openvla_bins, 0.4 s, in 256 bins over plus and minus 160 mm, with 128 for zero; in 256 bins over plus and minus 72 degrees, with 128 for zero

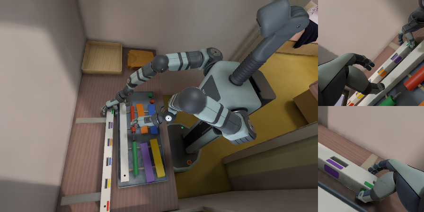R -324 52 978, -23 84 48, -94 -6 -34, 58, tips 13 4 105, 20 74 106, 5 75 105, -8 34 56. L -118 107 830, -48 47 74, 87 13 48, 45, tips 13 -10 104, 20 -68 105, 5 -68 105, -8 -34 56. Base. Camera 1727, 19 -50 -84

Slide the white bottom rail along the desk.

128 129 129 128 128 128 152 128 132 128 128 125 128 128 124 128 128 128 128 128 128 128 128 128 128 101 128 118 127 128 133 128 128 133 128 128 128 126 128 128 128
